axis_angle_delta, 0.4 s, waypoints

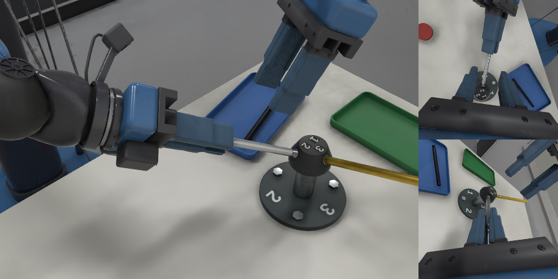R 650 63 137, 41 81 -42, 60 11 80, 9. L 676 125 194, -15 -40 -91, -90 44 -4, 40. Camera 929 -185 498, -55 46 -70, 64 77 0

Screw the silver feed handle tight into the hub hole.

right position: 0.0 0.1 0.0; rotation: 0.41 0.81 -0.42 51.1; gripper: 0.7
left position: 0.0 0.0 0.0
